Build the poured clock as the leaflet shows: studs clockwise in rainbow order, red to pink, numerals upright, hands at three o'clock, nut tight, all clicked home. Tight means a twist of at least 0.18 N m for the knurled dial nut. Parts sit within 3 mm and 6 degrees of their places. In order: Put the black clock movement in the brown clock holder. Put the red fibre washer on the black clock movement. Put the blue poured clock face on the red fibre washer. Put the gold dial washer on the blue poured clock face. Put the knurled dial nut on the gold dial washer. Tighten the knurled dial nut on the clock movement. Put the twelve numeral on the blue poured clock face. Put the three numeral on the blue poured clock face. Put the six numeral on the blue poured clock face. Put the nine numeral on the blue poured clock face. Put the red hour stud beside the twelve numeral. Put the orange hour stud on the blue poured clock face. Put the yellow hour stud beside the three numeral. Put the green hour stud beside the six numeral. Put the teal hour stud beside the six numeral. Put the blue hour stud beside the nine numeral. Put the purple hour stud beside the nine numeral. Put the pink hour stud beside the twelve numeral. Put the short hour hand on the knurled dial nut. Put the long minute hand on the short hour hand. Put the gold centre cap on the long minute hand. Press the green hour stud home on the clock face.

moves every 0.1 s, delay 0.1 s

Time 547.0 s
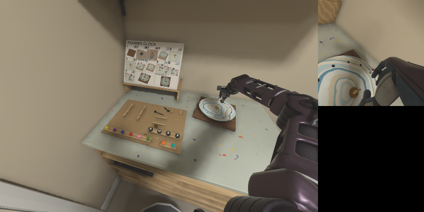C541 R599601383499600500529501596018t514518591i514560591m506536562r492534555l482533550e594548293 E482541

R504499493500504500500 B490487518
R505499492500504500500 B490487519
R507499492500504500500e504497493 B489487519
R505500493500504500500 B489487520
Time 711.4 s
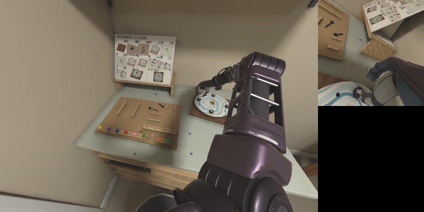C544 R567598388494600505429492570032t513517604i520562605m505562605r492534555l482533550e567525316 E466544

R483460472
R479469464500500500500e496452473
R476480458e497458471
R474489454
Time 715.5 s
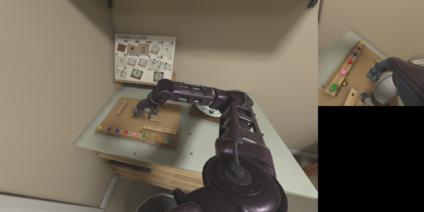C544 R480596335500600500408500539032t513517604i520561605m505562605r492534555l482533550e568563320 E466544

R473500492501514502500t500503500i500498500m500498500r500499500l500501500
R468500491501518502500t501511498i500494499m500494498r500500498l500500499e467504514
R465502490502520502500t500500501i500499500m500499500r500500501l500500501e461497516
R464504490502520502500t501510498i499495499m500495499r500501499l500500499e457493516
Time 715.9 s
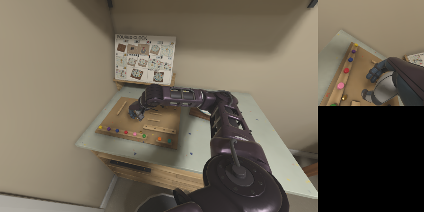C544 R469597332498600501419497559018t513526603i520556605m505556604r492534554l482533549e555565325 E466544

R465511490502520502500t499494502i500502501m500502502r500500501l500500501e456492514
R469517491502520501500t499495501m500502501e455484512
R475524492502521501500e457475510
R482527494502520501500e460472507
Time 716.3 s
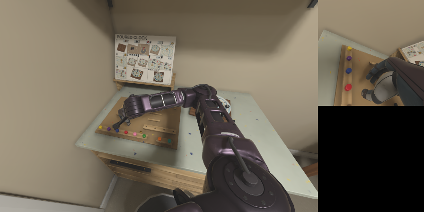C544 R456603329497600504438494579023t512522604i520558605m505558605r492534555l482533550e537559330 E466544

R490525497502516501500e467478503
R496520498502512501500e476485501
R500512499501507501500e487490500
Re496495500
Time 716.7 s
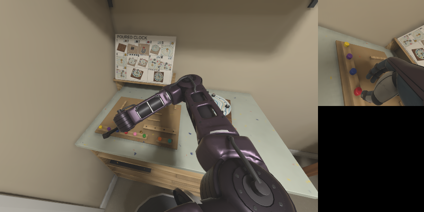C544 R454611328496600508453492588025t512521604i520558605m505558605r492534555l482533550e527552331 E466544

hold
hold
hold
R499509498e497500500
R499519497499499499500e494500500
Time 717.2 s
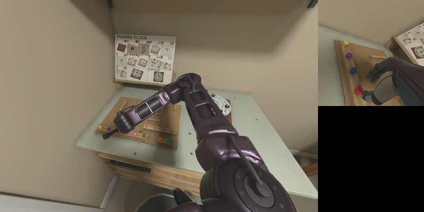C544 R454612328496600507454492588025t512521604i520558605m505558605r492534555l482533550e526552331 E466544

R499521497e493500500
R500515498e496501500
R500507499e498500500
R500502499
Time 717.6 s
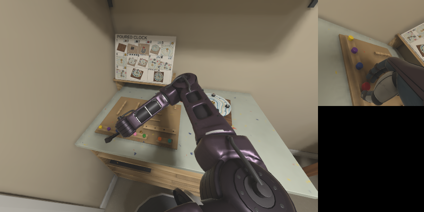C544 R454619328497600506453493588025t512521604i520558605m505558605r492534555l482533550e524552331 E466544

hold
Rt500506500i500494500m500496500
hold
Ri500494500m500496500
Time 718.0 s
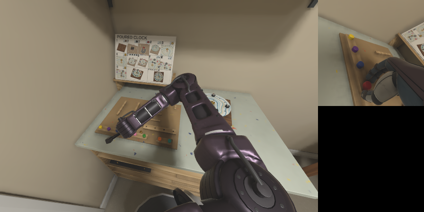C544 R454619328497600506453493588018t512525604i520554606m505556605r492534555l482533550e524552331 E466544

Rt500504500i500494500m500495500
Rt500504500i500494500
Rt500501500i500497500m500495500
Rt501503499i500497499m500499500
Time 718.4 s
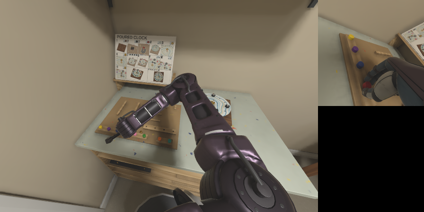C544 R454619328497600506453493588012t512526605i520550606m505552605r492534555l482533550e524552331 E466544

Rt501510497i499494498m500497498r500500499l500500498
Rt502517494i498491497m500494497r500500497l501500498
Rt502519493i498490496m500493496
Rm500492496l501500498
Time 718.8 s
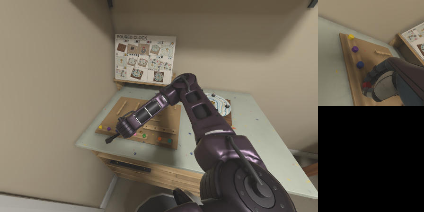C544 R454619328497600506453493588010t512528604i520549606m505551605r492534553l482533549e524552331 E466544

Ri498490496r500500498
Rr500500498l500500498
Rm499492497r500500498l500500498
hold
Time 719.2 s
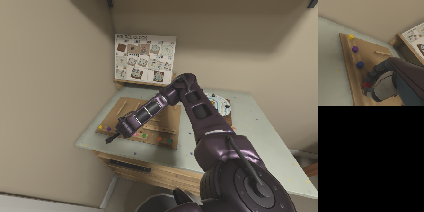C544 R454619328497600506453493588009t512528604i520549605m505551605r492533551l482533546e524552331 E466544

Rr500500498l500501498
hold
R500498499e498494500
R500496499r500501498l500501498e497491500
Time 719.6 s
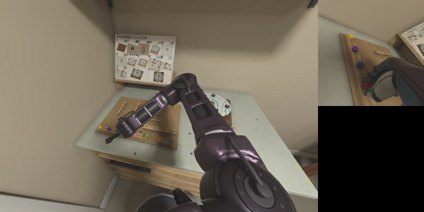C544 R454619328497600506453493588009t512528604i520549605m505551605r492533549l482534545e524551331 E466544

R499494499
R499491499e496485499
R500487499e497478499
R506480502500502500500r499501499e505474499
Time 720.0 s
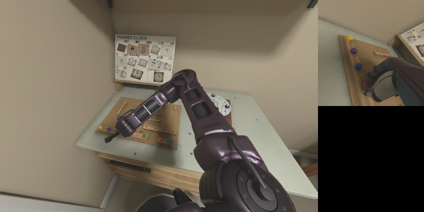C544 R454616328497600506453493588009t512528604i520549605m505551605r492534548l482535543e522545330 E466544

R517473506500504500500e519475499
R531472513500507500500e533480498
R544477518500508500500e549486497
R551485522500509499500e555494494
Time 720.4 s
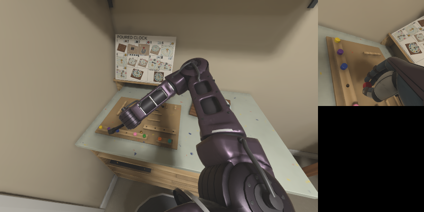C544 R468606334497600507461493592009t512528604i520549605m505551605r491535547l482535543e535537330 E466544

R554491523500509499500e558499490
R555495523500509499500
R555496523501509500500
R555498523501509500500
